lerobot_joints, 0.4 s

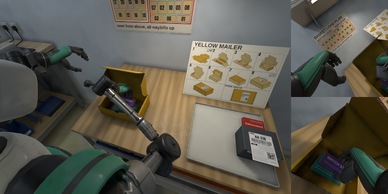R joints 55 17 -53 115 17 -106 58, 488 1 865, -2 -1 -100, 100 -1 -2, 41, tips 16 18 124, 21 74 125, 4 74 125, -12 73 122, -28 72 109. L joints 54 73 -24 143 49 -61 48, 488 165 1068, 51 -16 -84, -80 28 -54, 44, tips 15 -17 125, 21 -76 125, 4 -77 125, -12 -77 121, -28 -79 109. Torso joints 189. Base. Camera 101 -327 1392, 61 30 -73, 35 -93 -9
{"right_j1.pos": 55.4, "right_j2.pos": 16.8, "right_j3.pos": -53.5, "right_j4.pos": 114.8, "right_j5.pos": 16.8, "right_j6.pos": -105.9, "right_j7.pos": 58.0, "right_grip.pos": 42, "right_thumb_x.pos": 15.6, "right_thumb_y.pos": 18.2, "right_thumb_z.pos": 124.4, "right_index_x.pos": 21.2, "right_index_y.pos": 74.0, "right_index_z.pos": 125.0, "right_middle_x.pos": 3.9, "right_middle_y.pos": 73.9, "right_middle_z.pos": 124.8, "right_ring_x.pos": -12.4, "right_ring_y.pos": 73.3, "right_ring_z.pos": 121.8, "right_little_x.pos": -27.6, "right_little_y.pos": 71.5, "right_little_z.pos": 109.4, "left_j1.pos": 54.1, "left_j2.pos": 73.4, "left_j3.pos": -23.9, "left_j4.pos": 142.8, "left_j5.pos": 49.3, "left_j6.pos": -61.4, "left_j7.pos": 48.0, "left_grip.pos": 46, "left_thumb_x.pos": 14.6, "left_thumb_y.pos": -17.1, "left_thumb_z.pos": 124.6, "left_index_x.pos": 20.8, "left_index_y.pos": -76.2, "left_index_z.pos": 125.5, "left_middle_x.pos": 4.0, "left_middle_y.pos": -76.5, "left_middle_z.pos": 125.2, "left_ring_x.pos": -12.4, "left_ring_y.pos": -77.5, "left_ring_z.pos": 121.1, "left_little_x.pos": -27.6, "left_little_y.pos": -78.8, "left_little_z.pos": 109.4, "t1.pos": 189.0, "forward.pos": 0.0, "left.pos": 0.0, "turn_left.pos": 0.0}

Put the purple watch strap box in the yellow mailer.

{"right_j1.pos": 51.4, "right_j2.pos": 18.8, "right_j3.pos": -57.3, "right_j4.pos": 112.1, "right_j5.pos": 13.2, "right_j6.pos": -98.2, "right_j7.pos": 60.3, "right_grip.pos": 27, "right_thumb_x.pos": 15.5, "right_thumb_y.pos": 35.4, "right_thumb_z.pos": 121.2, "right_index_x.pos": 21.0, "right_index_y.pos": 64.8, "right_index_z.pos": 123.3, "right_middle_x.pos": 4.0, "right_middle_y.pos": 69.0, "right_middle_z.pos": 123.7, "right_ring_x.pos": -12.4, "right_ring_y.pos": 70.1, "right_ring_z.pos": 121.1, "right_little_x.pos": -27.5, "right_little_y.pos": 71.4, "right_little_z.pos": 109.4, "left_j1.pos": 53.9, "left_j2.pos": 73.5, "left_j3.pos": -23.8, "left_j4.pos": 142.8, "left_j5.pos": 49.3, "left_j6.pos": -61.1, "left_j7.pos": 48.1, "left_grip.pos": 46, "left_thumb_x.pos": 14.7, "left_thumb_y.pos": -17.9, "left_thumb_z.pos": 124.2, "left_index_x.pos": 20.8, "left_index_y.pos": -76.6, "left_index_z.pos": 124.8, "left_middle_x.pos": 4.0, "left_middle_y.pos": -77.1, "left_middle_z.pos": 124.8, "left_ring_x.pos": -12.4, "left_ring_y.pos": -77.3, "left_ring_z.pos": 121.1, "left_little_x.pos": -27.5, "left_little_y.pos": -79.2, "left_little_z.pos": 109.3, "t1.pos": 189.3, "forward.pos": -0.1, "left.pos": 0.0, "turn_left.pos": 0.0}
